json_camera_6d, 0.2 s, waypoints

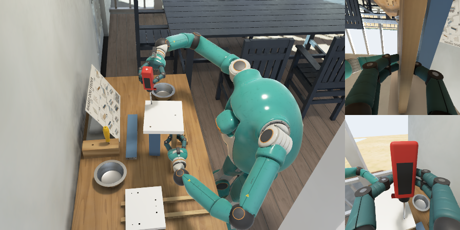R -101 -152 1280, -22 78 -59, -97 -18 14, 35, tips 0 -24 144, 12 29 148, -12 28 147. L 10 104 1423, -12 -69 72, -99 6 -12, 11, tips 0 16 146, 12 -13 145, -12 -13 146. Base. Camera 1283, 4 -73 -68
{"right": {"position": [-0.101, -0.152, 1.280], "rotation": [-0.001, -0.602, -0.799, -0.975, -0.177, 0.135], "gripper": 0.035, "thumb": [0.000, -0.024, 0.144], "index": [0.012, 0.029, 0.148], "middle": [-0.012, 0.028, 0.147]}, "left": {"position": [0.010, 0.104, 1.423], "rotation": [-0.040, 0.724, 0.689, -0.992, 0.055, -0.116], "gripper": 0.011, "thumb": [0.000, 0.016, 0.146], "index": [0.012, -0.013, 0.145], "middle": [-0.012, -0.013, 0.146]}, "base": [0.000, 0.000, 0.000]}

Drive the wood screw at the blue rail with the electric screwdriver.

{"right": {"position": [-0.103, -0.144, 1.289], "rotation": [-0.011, -0.590, -0.807, -0.976, -0.169, 0.137], "gripper": 0.020, "thumb": [0.000, 0.012, 0.126], "index": [0.012, -0.005, 0.134], "middle": [-0.012, -0.005, 0.134]}, "left": {"position": [0.010, 0.106, 1.422], "rotation": [-0.038, 0.723, 0.690, -0.992, 0.058, -0.116], "gripper": 0.000, "thumb": [0.000, -0.021, 0.122], "index": [0.012, 0.014, 0.132], "middle": [-0.012, 0.015, 0.131]}, "base": [0.000, 0.000, 0.000]}
